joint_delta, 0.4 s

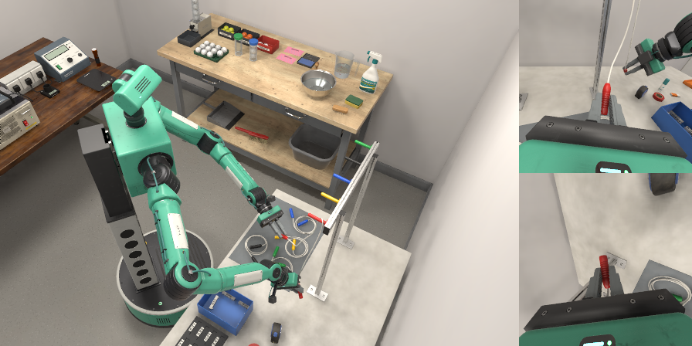R joints 109 99 -140 101 -137 31 158, 464 -692 166, 56 -25 -79, -62 49 -60, 14. L joints 53 -19 -87 57 -117 9 -11, 506 -449 207, 19 -94 -29, -98 -20 1, 14. Torso joints 755. Camera -19 -1276 1723, 29 59 -75, 91 -41 3

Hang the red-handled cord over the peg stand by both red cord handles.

R500497498498500498502486 L500500500500501500500486
